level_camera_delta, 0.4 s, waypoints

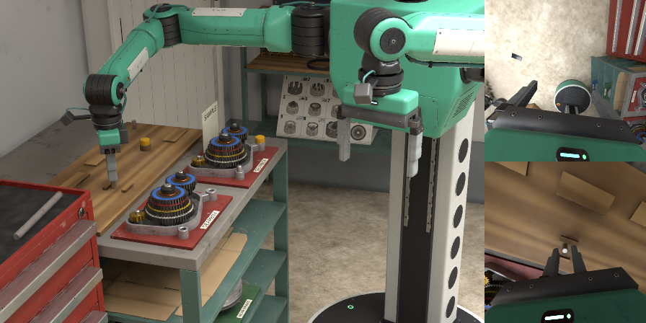R -333 785 1743, -1 100 1, -21 -1 98, 24. L 202 530 1197, 0 100 0, -81 0 58, 110. Base. Camera 836, -1 40 92, 100 3 0

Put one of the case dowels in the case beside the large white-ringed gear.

R500514500 L500500500500500500500 B500500500
